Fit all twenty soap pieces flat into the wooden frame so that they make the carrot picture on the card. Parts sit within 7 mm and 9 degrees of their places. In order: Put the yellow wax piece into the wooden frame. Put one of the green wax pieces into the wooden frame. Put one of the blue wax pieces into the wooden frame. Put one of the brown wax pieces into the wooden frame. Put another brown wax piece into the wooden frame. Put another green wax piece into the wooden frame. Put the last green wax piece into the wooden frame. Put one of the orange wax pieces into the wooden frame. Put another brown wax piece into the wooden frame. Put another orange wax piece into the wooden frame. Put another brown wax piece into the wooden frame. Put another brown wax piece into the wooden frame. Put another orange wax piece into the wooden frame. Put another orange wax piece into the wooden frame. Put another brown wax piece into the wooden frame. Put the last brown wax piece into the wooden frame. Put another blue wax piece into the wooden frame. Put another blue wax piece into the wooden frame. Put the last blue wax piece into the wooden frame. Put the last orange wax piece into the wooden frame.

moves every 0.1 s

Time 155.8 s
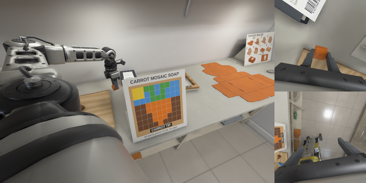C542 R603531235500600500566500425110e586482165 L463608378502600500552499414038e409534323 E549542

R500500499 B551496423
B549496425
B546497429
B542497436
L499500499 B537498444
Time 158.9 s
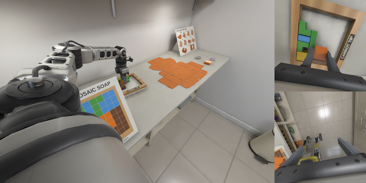C542 R603531235500600500566500425110e586482165 L475613400502600500552499415038e435541341 E549542

L500502500
L500503500
L500503500
L500502500
L500503500
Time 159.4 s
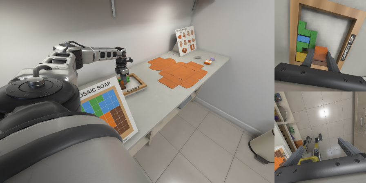C542 R603531235500600500566500425110e586482165 L475614400502600500552499415038e436541341 E549542

L500504500
L500505500
L500505500
L499505500
L499506499
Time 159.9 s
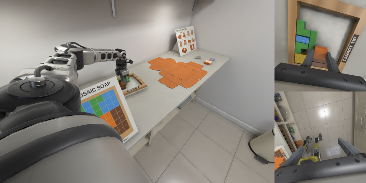C542 R603531235500600500566500425110e586482165 L475617400502600500552499415038e436542341 E549542

L499505499
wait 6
L499500500
hold
hold
L500500500500500500510
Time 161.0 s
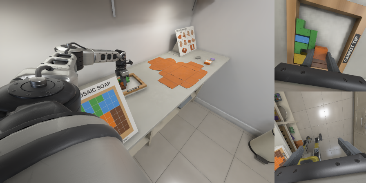C542 R603531235500600500566500425110e586482165 L474618399502600500552499415038e436542341 E549542

L500500500500500500507
hold
hold
hold
hold
L499489493500497500505
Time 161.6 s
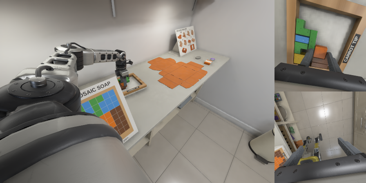C542 R603531235500600500566500425110e586482165 L474618399502600500553499415045e436542341 E549542

L497480484500493500500
L494481467500486500500
L492489453499480500500
L492495453499481500500
L494498463499487500500
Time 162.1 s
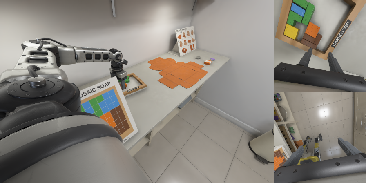C542 R603531235500600500566500425110e586482165 L471611380502600501574499433050e421536333 E549542

L497500480499493500500
L499501494
L500501499
hold
B499500501
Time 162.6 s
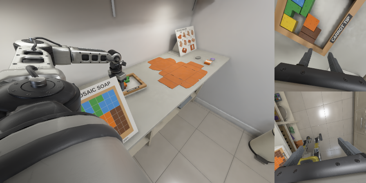C542 R603531235500600500566500425110e586482165 L470611376502600500577499436050e418535330 E549542

B495500507
B488500518
B479499531
R498499500 L497499500 B471499543
B464498553
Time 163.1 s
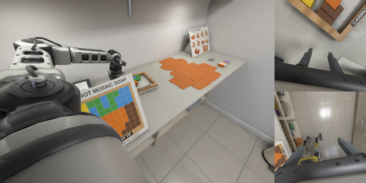C542 R603532235500600500566500425110e586482164 L470611376501600500577499436050e421535333 E549542

B458498562
L499500499 B454497569
B451497574
R500500500 B449496576
B449496576
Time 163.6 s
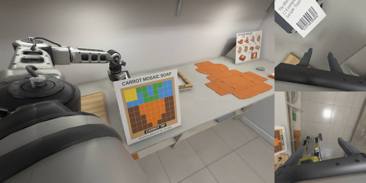C542 R603531235500600500566500425110e587482164 L470611376502600500577499436050e423535334 E549542

B451497573
B454497569
B458497563
B464498554
B471499544
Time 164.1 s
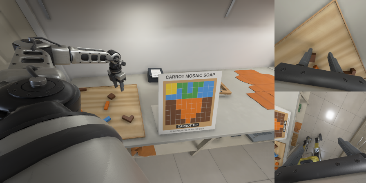C542 R603531235500600500566500425110e587482165 L470611376502600500577499436050e421535332 E549542

L502500501 B479499532
R501501500 B487500520
hold
R501500499 L502501501
R501500500 L502501501
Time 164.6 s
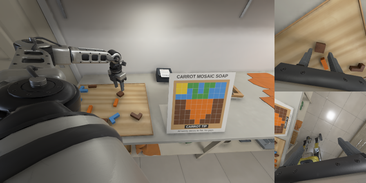C542 R603531235500600500566500425110e586482165 L470611376502600500577499436050e417535330 E549542

hold
hold
hold
L500500500
hold
hold
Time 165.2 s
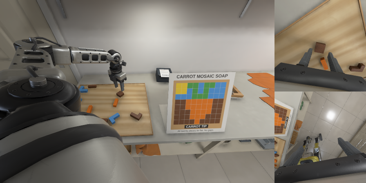C542 R603531235500600500566500425110e586482165 L470611376502600500577499436050e418535330 E549542

L500509499
L500517499
L499520499
L499518500500499500500
L500516500
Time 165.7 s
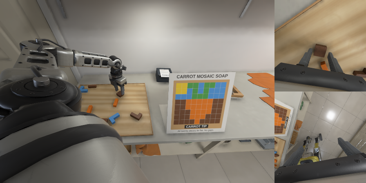C542 R603531235500600500566500425110e586482165 L470619376502600500577499437050e419536331 E549542

L500513500
L500507500
hold
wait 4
L501500500
hold
